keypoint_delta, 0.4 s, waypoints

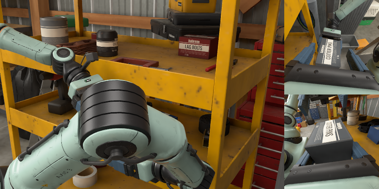R -37 402 692, -69 15 71, 71 -7 71, 89. L -83 306 725, 64 49 -59, -70 8 -71, 94. Camera 504, 0 33 94, 100 -1 0

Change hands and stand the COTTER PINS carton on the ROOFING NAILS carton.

R500500500507498507493498493 L498487500499500500500500499
